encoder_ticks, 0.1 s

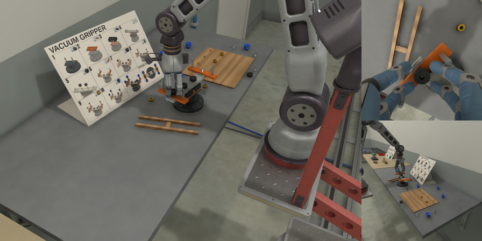R joints -3 12 121 0 46 58, 722 22 121, 0 0 -100, 57 -82 0, 27, tips 19 -23 147, 18 20 146, -18 21 147, -18 -20 146. Torso joints 379. Base. Camera 270 809 750, 36 -67 -65, -88 -47 0
2013,2190,3430,2046,2572,2711,27,19,-23,147,18,20,146,-18,21,147,-18,-20,146,379,0,0,2048

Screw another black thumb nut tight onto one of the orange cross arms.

2013,2176,3418,2046,2597,2682,39,19,-25,147,18,28,147,-18,26,147,-18,-28,147,379,0,0,2048
